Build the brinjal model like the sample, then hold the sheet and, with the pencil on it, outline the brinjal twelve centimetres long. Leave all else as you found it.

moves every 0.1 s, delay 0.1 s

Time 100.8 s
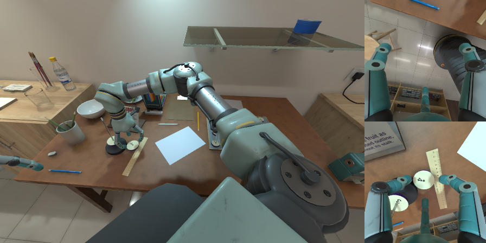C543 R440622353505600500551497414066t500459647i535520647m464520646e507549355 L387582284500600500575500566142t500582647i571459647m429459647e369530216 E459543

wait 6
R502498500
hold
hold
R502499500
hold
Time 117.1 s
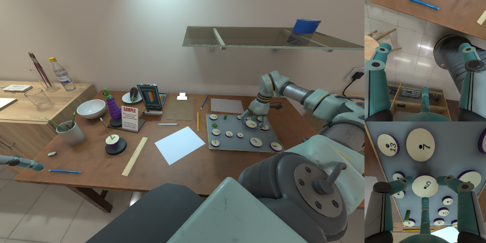C543 R593623383500600500442500418054t500464646i531518646m470517646e616559316 L387582284500600500575500566142t500582647i571459647m429459647e368530216 E459543

R464480484e498501503
R458486482
R455491480
R454493479
R454493480
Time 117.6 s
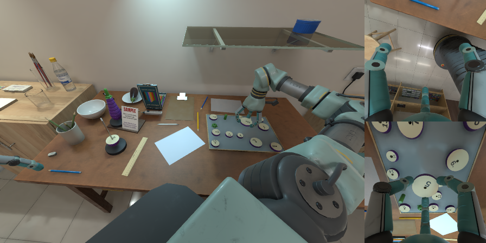C543 R580615377501600500442500418054t500464646i530518646m470517646e615559316 L387583284500600500575500566142t500582647i571459647m429459647e368530216 E459543

R454493481
R453492482
R453491483
R452490484
R453489485
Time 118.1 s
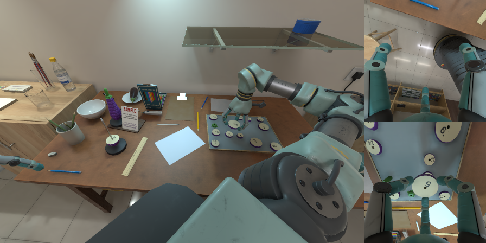C543 R562613371501600500442500418054t500464646i530518646m470517646e612557322 L387583284500600500575500566142t500582647i571459647m429459647e368530216 E459543

R453488487
R453487488500500501500
R452485490
R453484491
R453483491
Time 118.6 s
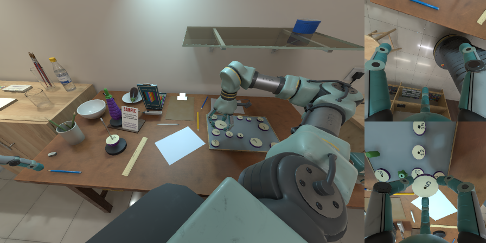C543 R543609366501600500442500419054t500464646i530518646m470517646e605553331 L387583284500600500575500566142t500582647i571459647m429459647e368530216 E459543

R453482492
R453482492e464481528
R453481493
R453481493
R454481493
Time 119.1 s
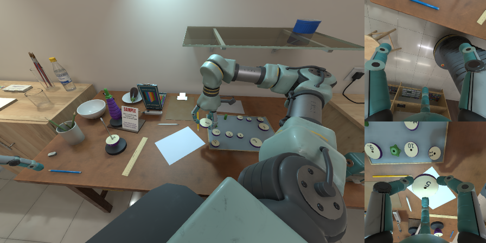C543 R525602363500600500442500418054t500464646i530518646m470517646e592547343 L387583284500600500575500566142t500582647i571459647m429459647e369530216 E459543

R454482493
R454482493
R453481493
R453481492
R453481493
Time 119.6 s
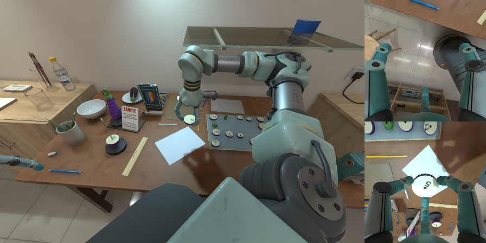C543 R507596361501600500442500419054t500464646i530518646m470517646e576540351 L387582284500600500575500566142t500582647i571459647m429459647e369530216 E459543

R453482493e453483513
R454482493
R454481493
R454481493
R453481493
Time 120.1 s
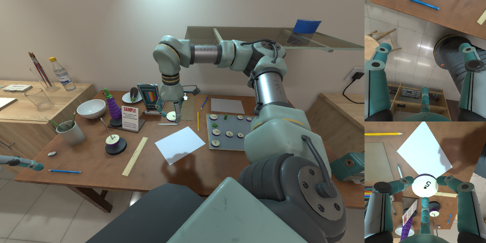C543 R489589359501600500442500418054t500464646i530518646m470517646e559533356 L387582284500600500575500566142t500582647i571459647m429459647e369530216 E459543

R453482493
R453482493
R454482493
R454481493
R454481493
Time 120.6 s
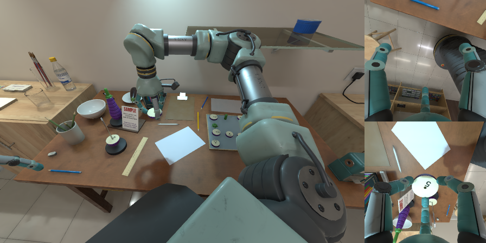C543 R470582357501600500442500418054t500464646i530518646m470517646e540528358 L387582284500600500575500566142t500582647i571459647m429459647e369530216 E459543

R454481493
R454483493
R453484493
R453486494
R452487494
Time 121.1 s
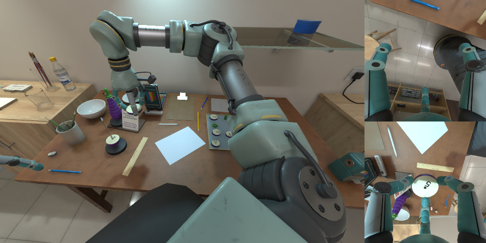C543 R452576355501600499442500419054t500464646i530518646m470517646e522523355 L387582284500600500575500566142t500582647i571459647m429459647e369530216 E459543

R452489495
R452492495
R452497495
R454503494
R459511495
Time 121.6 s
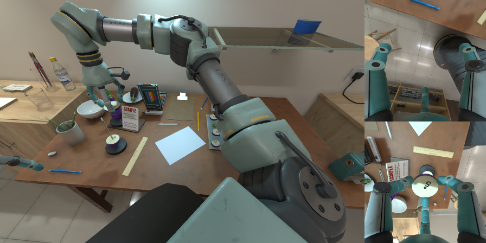C543 R433572353501600499442500418054t500464646i530518646m470517646e503520348 L387582284500600500575500566142t500582647i571459647m429459647e369530216 E459543

R467518496
R478523497
R489525498
R496518499
R500511499
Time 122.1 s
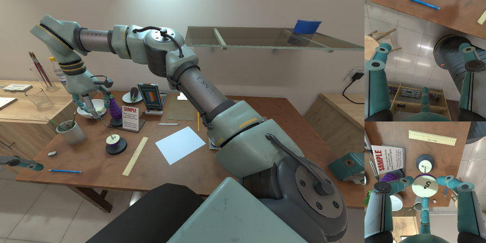C543 R420579352501600500442500418054t500464646i530518646m470517646e490525342 L387583284500600500575500566142t500582647i571459647m429459647e369530216 E459543

hold
hold
hold
R502499500
hold
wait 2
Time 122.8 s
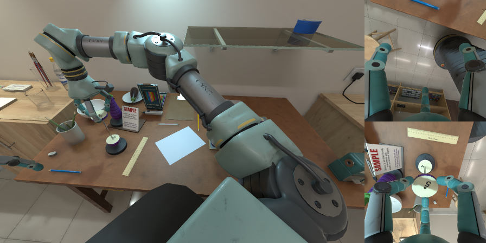C543 R419582352500600500442500418054t500464646i530518646m470517646e490527343 L387582284500600500575500566142t500582647i571459647m429459647e369530216 E459543

hold
R503499500i494496499m505499500
R504499500
hold
hold
hold
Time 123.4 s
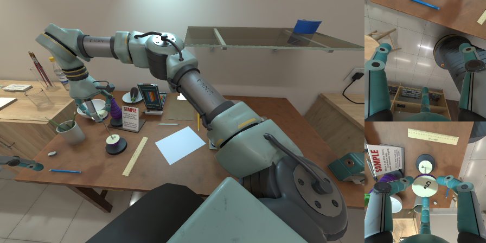C543 R420582352500600500442500418054t500464646i531517647m471518647e490527343 L387582284500600500575500566142t500582647i571459647m429459647e369530216 E459543

hold
R502502499
R502506499
R502511499
R502516499
R502526500
R502537500
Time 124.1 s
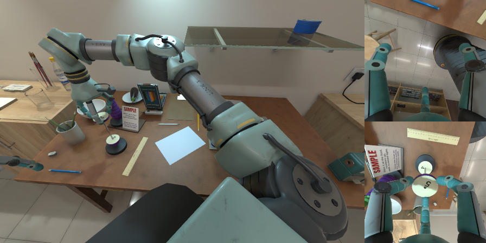C543 R420585352500600500442500418054t500464646i531517647m471518647e490529344 L387582284500600500575500566142t500582647i571459647m429459647e369530216 E459543

R502547500i495497499
R502551499
R502547499
R502538499t500502500i496498499m503498499
R502524499t500501500i499499500m501499500
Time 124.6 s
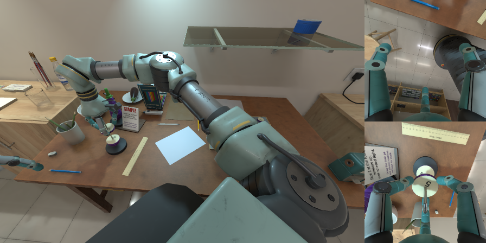C543 R420602352500600500442500418054t500464646i531518647m471518647e491540347 L387583284500600500575500566142t500582647i571459647m429459647e369530216 E459543

Rt500499500i501500500m499500500
Rt500498500i502501500m499501500
Rt500496500i503502500m498502500
Ri503502500m498502500
Rt500498500m497502500
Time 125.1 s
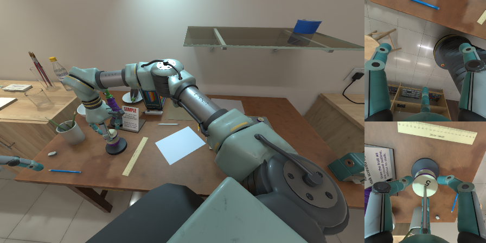C543 R420608352500600500442500418059t500462646i532519647m469519647e491544347 L387582284500600500575500566142t500582647i571459647m429459647e369530216 E459543

Rm497501500
hold
hold
R502487500
R503475500
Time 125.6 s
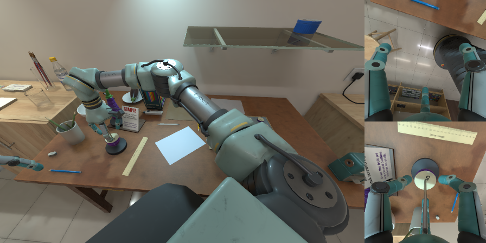C543 R420608352500600500442500419064t500460646i534520647m465521647e491544347 L387582284500600500575500566142t500582647i571459647m429459647e369530216 E459543

R506456500m500499500
R512443500
R521436500
R531435500
R544442500
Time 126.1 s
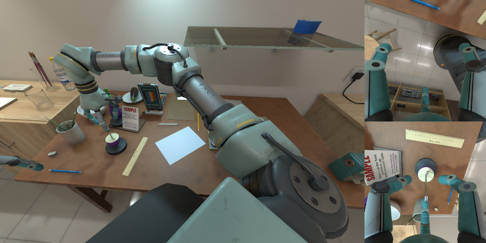C543 R424591352500600500442500419064t500460646i534520647m465520647e494534347 L387583284500600500575500566142t500582647i571459647m429459647e369530216 E459543

R554450501
R563462502
R569472502
R573482502
R575490502
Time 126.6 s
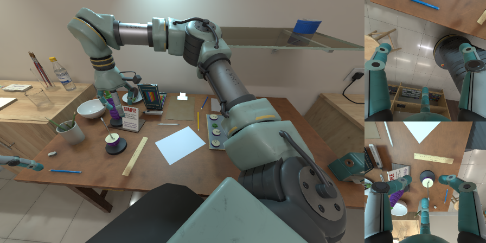C543 R445574353500600500442500418064t500460646i534520647m465520647e513522352 L387582284500600500575500566142t500582647i571459647m429459647e369530216 E459543

R575495502
R575498501
R575499501
R576500501
R576501502
